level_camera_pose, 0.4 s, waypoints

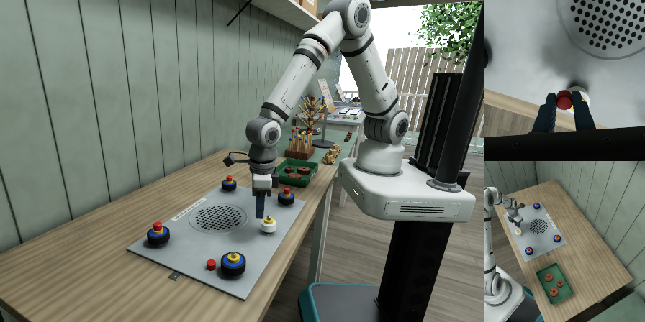R 55 370 654, 0 100 0, 3 0 100, 21. Base. Camera 448, 1 32 95, 100 -2 0
R514592414500600500503500600021 B500500500

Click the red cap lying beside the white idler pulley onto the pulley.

R521593418500600500503500600009
